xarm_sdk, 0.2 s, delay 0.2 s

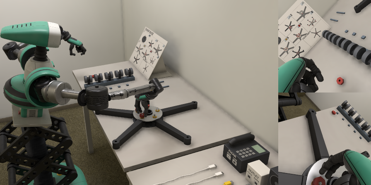R 542 -262 73, 1 -1 -100, -25 97 -1, 35, tips 15 22 125, 24 72 126, 6 72 125, -10 40 66, -22 38 59. L 356 462 182, 1 1 -100, -97 26 -1, 21, tips 17 -22 107, 17 -72 108, 7 -44 75, -9 -40 66, -22 -39 60. Base. Camera 16 -1617 954, 31 83 -46, 93 -37 -3
right.set_servo_cartesian([542.1, -262.4, 73.2, -179.4, 0.2, -165.6])
right.set_gripper_position(312)
right.move_thumb(15.0, 21.6, 124.7)
right.move_index(23.9, 72.2, 125.8)
right.move_middle(6.4, 71.5, 124.7)
right.move_ring(-10.1, 40.3, 66.1)
right.move_little(-21.6, 38.5, 59.1)
left.set_servo_cartesian([356.5, 462.1, 182.4, -179.4, 0.8, -104.8])
left.set_gripper_position(186)
left.move_thumb(17.0, -21.8, 106.8)
left.move_index(16.9, -71.6, 107.9)
left.move_middle(6.6, -44.0, 74.8)
left.move_ring(-9.5, -40.3, 65.7)
left.move_little(-21.6, -39.1, 59.8)
base.move(0.0, 0.0, 0.0)

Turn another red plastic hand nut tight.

right.set_servo_cartesian([541.8, -262.0, 66.4, -179.7, -0.2, -110.8])
right.set_gripper_position(311)
right.move_thumb(15.2, 21.6, 124.8)
right.move_ring(-10.1, 40.4, 65.5)
right.move_little(-21.3, 38.4, 59.1)
left.set_servo_cartesian([356.1, 462.1, 182.3, -179.4, 0.7, -104.9])
left.move_thumb(16.5, -22.4, 107.2)
left.move_index(16.7, -71.0, 107.7)
left.move_middle(6.0, -43.7, 74.5)
left.move_ring(-9.5, -39.6, 65.4)
left.move_little(-21.3, -39.2, 59.2)
base.move(-0.2, 0.0, 0.0)
